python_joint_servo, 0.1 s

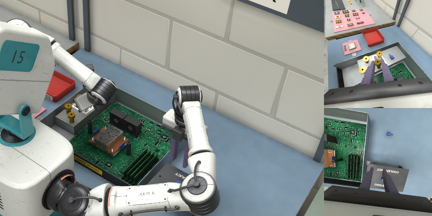R joints 123 59 -106 103 -70 99 -138, 428 -306 100, 0 0 -100, 3 -100 0, 34. L joints 129 -2 -118 96 -75 99 157, 449 106 92, 31 61 -73, 94 -30 15, 23. Torso joints 218. Base. Camera -529 -819 1265, 64 40 -66, 58 -81 7
right.servo_j([2.155, 1.026, -1.843, 1.796, -1.227, 1.730, -2.413])
right.gripper.move(0.034)
left.servo_j([2.258, -0.029, -2.051, 1.677, -1.311, 1.728, 2.748])
left.gripper.move(0.023)
torso.move(0.218)
base.move(0.000, 0.000, 0.000)

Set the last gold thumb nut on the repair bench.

left.servo_j([2.219, -0.149, -2.110, 1.591, -1.309, 1.820, 2.697])
left.gripper.move(0.000)
